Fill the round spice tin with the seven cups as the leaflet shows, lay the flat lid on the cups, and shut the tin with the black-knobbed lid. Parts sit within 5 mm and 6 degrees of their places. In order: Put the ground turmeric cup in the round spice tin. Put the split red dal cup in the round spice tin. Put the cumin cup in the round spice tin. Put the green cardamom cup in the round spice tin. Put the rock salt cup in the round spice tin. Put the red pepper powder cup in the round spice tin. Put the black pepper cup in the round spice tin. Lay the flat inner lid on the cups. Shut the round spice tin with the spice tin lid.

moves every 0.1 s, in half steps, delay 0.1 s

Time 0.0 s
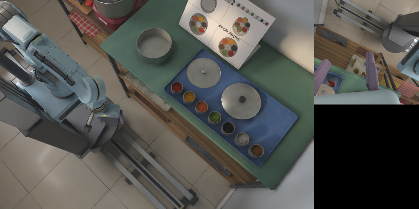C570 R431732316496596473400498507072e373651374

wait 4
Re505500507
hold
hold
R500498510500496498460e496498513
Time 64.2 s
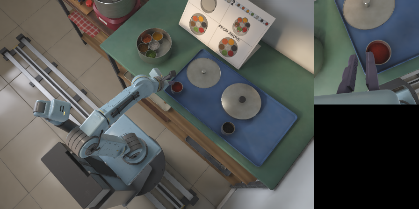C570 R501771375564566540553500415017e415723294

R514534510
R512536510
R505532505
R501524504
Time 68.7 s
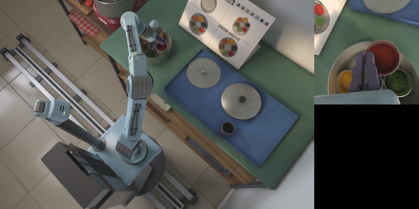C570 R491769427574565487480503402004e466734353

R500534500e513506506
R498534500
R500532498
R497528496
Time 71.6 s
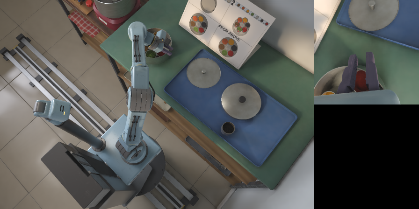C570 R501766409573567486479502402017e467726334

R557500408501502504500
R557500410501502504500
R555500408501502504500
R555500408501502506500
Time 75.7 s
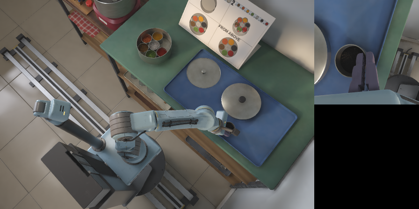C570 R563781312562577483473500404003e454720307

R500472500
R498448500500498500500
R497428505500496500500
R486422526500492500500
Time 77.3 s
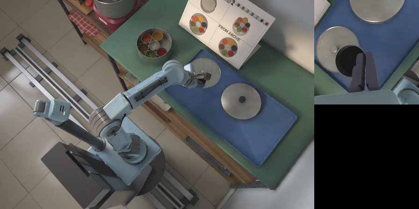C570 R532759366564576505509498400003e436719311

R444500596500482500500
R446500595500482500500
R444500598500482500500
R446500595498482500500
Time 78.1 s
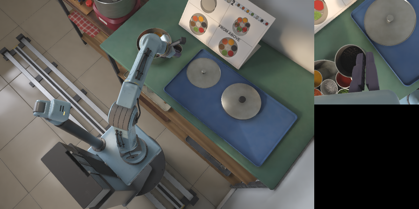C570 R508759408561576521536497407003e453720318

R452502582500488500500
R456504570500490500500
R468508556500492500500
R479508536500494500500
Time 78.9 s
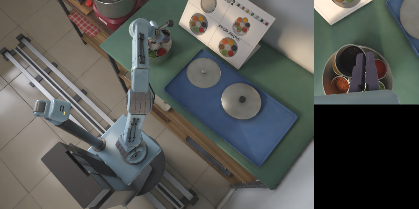C570 R496761429558577527545497411003e467726334

hold
R498510500
R498522500
R502534502
R504540501
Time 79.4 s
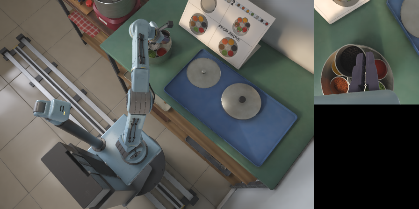C570 R495763429558576527545497411003e467726334

R502540502
R500536500
R500532500
R500532498
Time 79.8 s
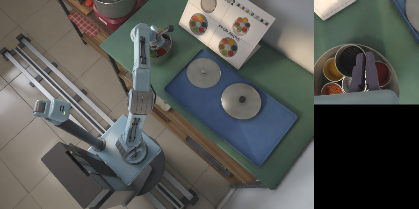C570 R496772430559576527545497411003e468727334

R500530500
R500530500
R498524500
R498518500
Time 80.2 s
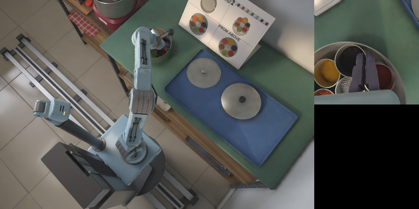C570 R496778430558577527545497411003e470727335

Re510504500
hold
hold
R500502500
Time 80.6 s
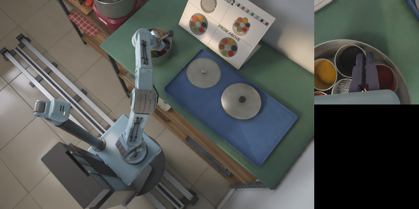C570 R496781430558576527546497411003e471728335

hold
hold
R500502500500500500510
R500502500500500500508
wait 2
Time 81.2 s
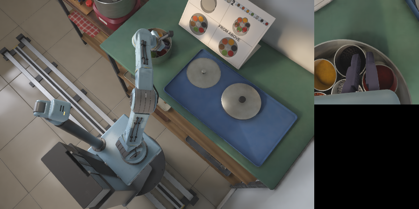C570 R496781430558576527546497411016e471728335

R500494500
R502482498
R502464498
R502444498
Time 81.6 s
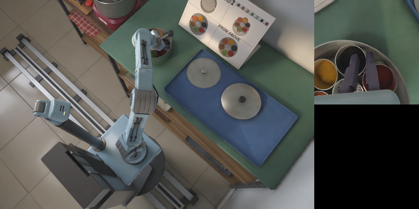C570 R496779429558576527546497411014e471728335

R514440488
R537452466502500498500
R561468448503502495524
R575482436505504493500
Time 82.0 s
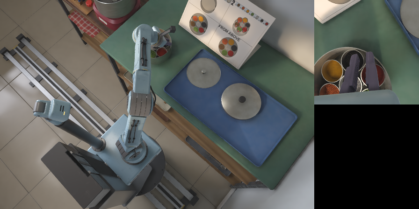C570 R500768426559576528545497411014e467725330

R583494432507506491500
R584498430506506489500
R584498428506506489500
R582502429506508489500
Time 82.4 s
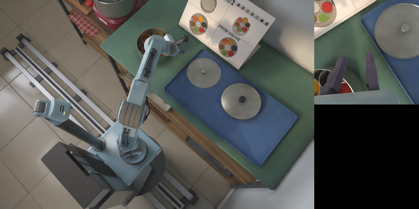C570 R517766411565571528542498409038e460722319

R577512433506506489500
R572526440506506489500
R559534450507506491500
R545538463505504493500
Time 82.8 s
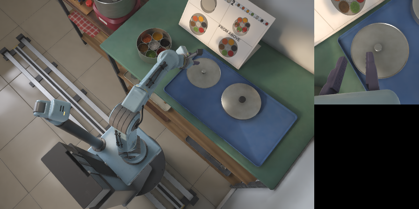C570 R534768397572564528538499407038e454720314

R530530473
R518522483502500498500
R509512491
R504504497
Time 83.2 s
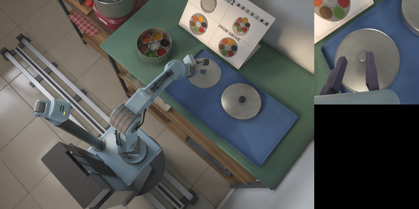C570 R541775391574561529536500407038e455720314

hold
hold
hold
R502506502
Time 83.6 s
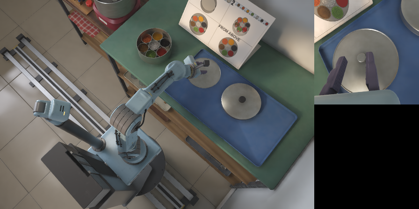C570 R541775390574560529536500407038e456720314

R507514505
R509526509e535506501
R510536511
R507536509500502498500
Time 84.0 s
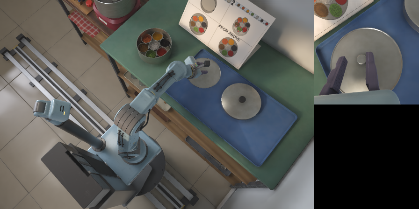C570 R543779392574560529536500407038e460721314

R502532510
R499522506500500500500
R498514502
R498508500
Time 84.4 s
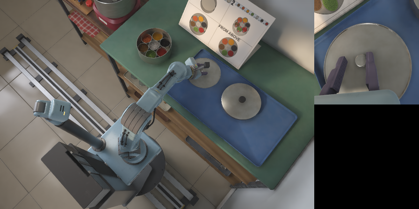C570 R543785393575560529536500407038e465722315

hold
hold
R500500500500500500462
hold
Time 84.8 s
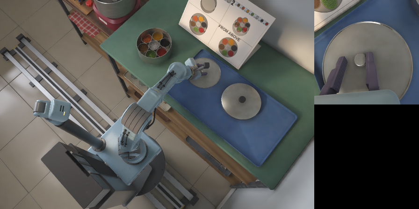C570 R543786393575560529536500407038e466722315

hold
hold
hold
hold
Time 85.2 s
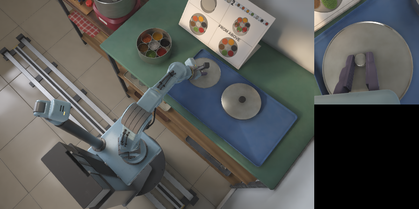C570 R543786393575560529536500407021e466722315

hold
hold
R500488500
R500470500500498500500
R495442505500492500500
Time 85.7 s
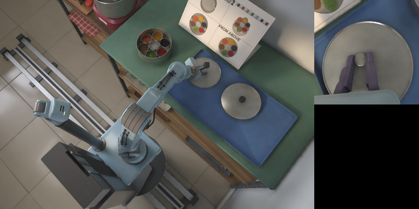C570 R543784393575560529536500407021e465722315

R485422510500484500500
R462418526500476500500
R437426540500472500500
R417448551500470500500
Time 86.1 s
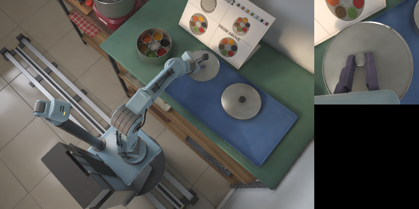C570 R538769397570561538548500412021e457720313

R406474559502468500500
R400492562500468500500
R398498562500468500500
R402500558500470500500
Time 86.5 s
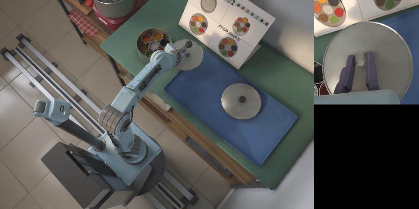C570 R517763410559560553567500426021e445720314

R409502555500472500500
R424502546500478500500
R441502538500484500500
R459500525500488500500
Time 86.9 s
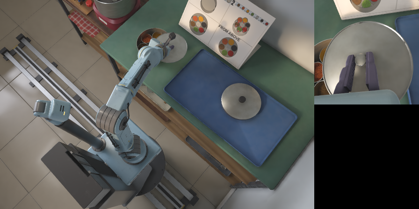C570 R499764421549560563580499439021e442720314

R474500514
R489498506
hold
hold
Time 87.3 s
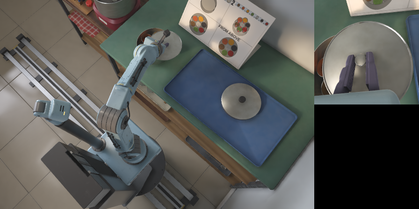C570 R494764424546560565582499443021e443720315

hold
R489500506
R476502514
R455504525500498500500
R442506533
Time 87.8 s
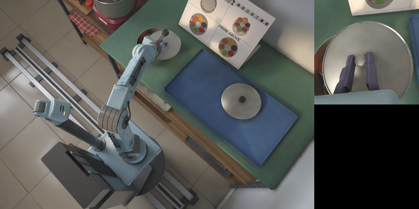C570 R492764425546560565582499443021e444720315

R444510531e545504513
R459514523
R478518512
R491522505
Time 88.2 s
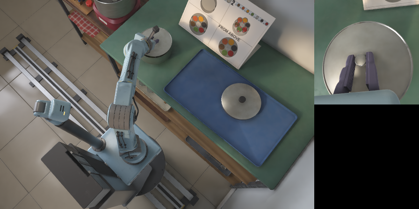C570 R481766431546560565582500443021e452720317

R500524500
R500524500
R500522500
R500522500
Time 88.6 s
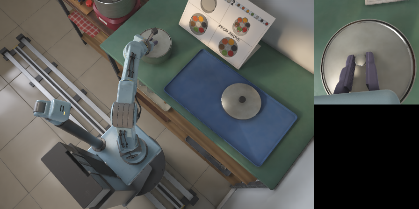C570 R480771432546560566582500443021e454721319

R500518500
R500516500
R500510498
hold
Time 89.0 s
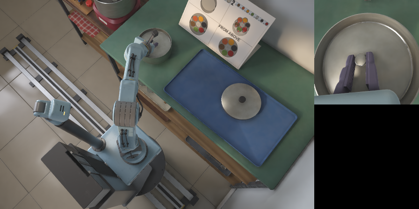C570 R480775432546560566582500443021e456721320

R500502500
hold
R500500500
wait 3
R500500500500500500512
hold
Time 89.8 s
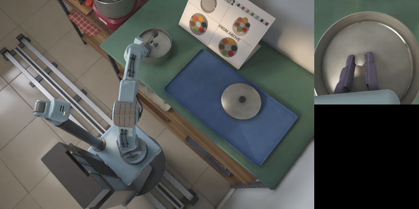C570 R480776432545560566582500443021e455721320

hold
hold
hold
R502492500
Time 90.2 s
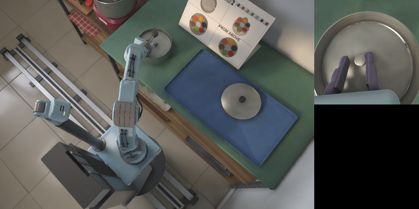C570 R480776432546560566582500443033e455721320

R504480497
R511464492
R522452484
R545456467500506500500
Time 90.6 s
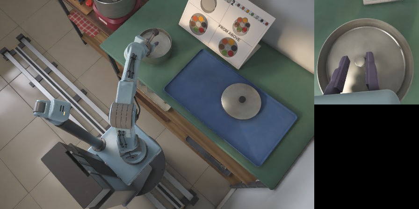C570 R482770430546560566582500443033e453721318

R567472447500514500515
R581486437502520500500
R587494432502522500500
R590500429500524498500
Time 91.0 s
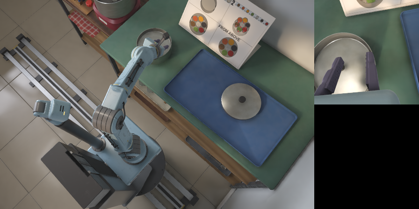C570 R496764419553560561576500435048e439720314

R588500430500526498500
R590500427500528498500
R588500428500528500500
R588500428500528498500
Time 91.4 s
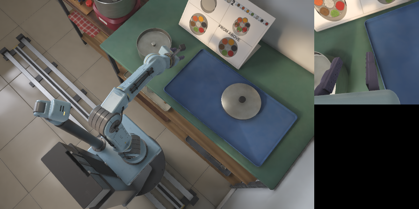C570 R516764403564559549562499421048e436720313

R588500428502528498500
R586500430502528498500
R588500428500528498500
R586500430500528498500
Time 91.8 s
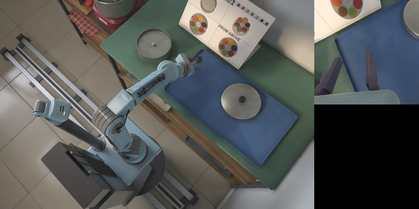C570 R535765388573558536544499410048e439720313

R586500428500528500500
R586500428502528498500
R586498428502528498500
R586500428500528498500
